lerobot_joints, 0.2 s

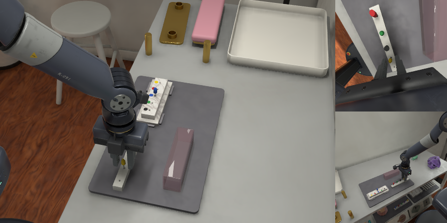R joints -31 42 95 0 44 119, 425 224 52, -1 0 -100, 100 4 -1, 25. Torso joints 454. Camera 691 -339 833, -19 68 -71, 96 27 0
{"j1.pos": -31.3, "j2.pos": 41.8, "j3.pos": 94.7, "j4.pos": 0.3, "j5.pos": 44.2, "j6.pos": 118.6, "grip.pos": 22, "t1.pos": 453.8}

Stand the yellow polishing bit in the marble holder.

{"j1.pos": -31.3, "j2.pos": 41.6, "j3.pos": 95.0, "j4.pos": 0.7, "j5.pos": 43.7, "j6.pos": 118.4, "grip.pos": 7, "t1.pos": 453.8}
